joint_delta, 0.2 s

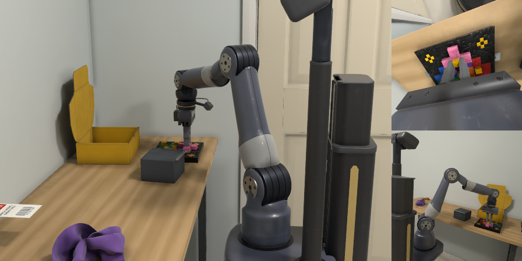R joints 52 28 74 0 78 127, 344 -371 48, 0 0 -100, 0 100 0, 15. Torso joints 280. Base. Camera 75 1483 585, 12 -96 -26, -99 -13 -1

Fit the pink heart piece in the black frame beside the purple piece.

R499501506500493501486 B500500500
